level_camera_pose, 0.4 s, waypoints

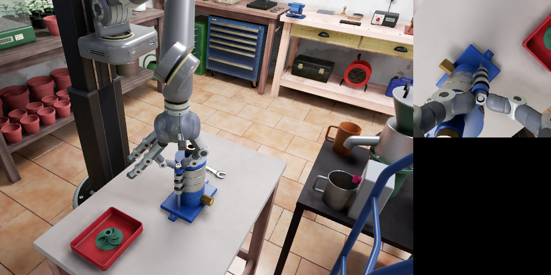R -52 529 609, 0 100 0, -99 0 -15, 11, tips 0 -20 158, 30 119 162, 0 15 160, -30 124 158. Camera 713, 3 58 82, 100 -5 0
R487632402500600500401500485011t500500500i500500500m500500500r500500500

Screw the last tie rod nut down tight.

R487633403500600500425500566000t500505499i500501499m500497498r500493506
